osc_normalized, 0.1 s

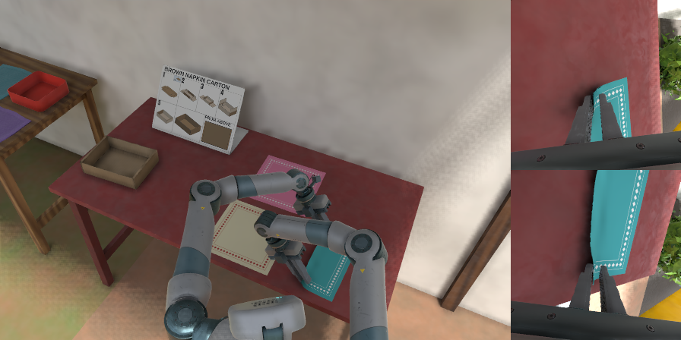R 500 82 821, 1 -59 -81, 2 -81 59, 14. L 724 86 823, 2 -59 -81, 3 -81 59, 14. Base. Camera -310 -153 2158, 62 34 -70, 49 -87 2

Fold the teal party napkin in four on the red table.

[-0.003, 0.034, 0.019, 0.000, 0.000, 0.000, 0.78, -0.001, 0.032, 0.020, 0.000, 0.000, 0.000, 0.78, 0.000, 0.000, 0.000]
